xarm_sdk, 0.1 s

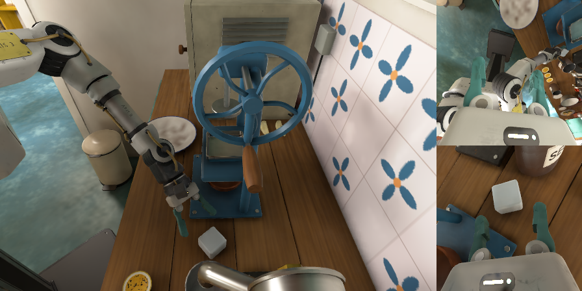R 374 -425 56, -4 -76 -64, -100 5 0, 72. L 444 -30 495, 0 0 -100, 0 -100 0, 72. Camera 199 -675 605, 50 52 -69, 72 -70 0
right.set_servo_cartesian([373.9, -424.7, 56.2, -179.9, -49.9, -93.0])
right.set_gripper_position(850)
left.set_servo_cartesian([444.1, -30.1, 494.6, 180.0, 0.1, 0.0])
left.set_gripper_position(850)

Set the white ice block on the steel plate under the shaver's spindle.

right.set_servo_cartesian([374.2, -441.8, 40.1, -179.9, -49.8, -92.5])
left.set_servo_cartesian([444.3, -30.4, 494.4, 180.0, 0.0, 0.0])
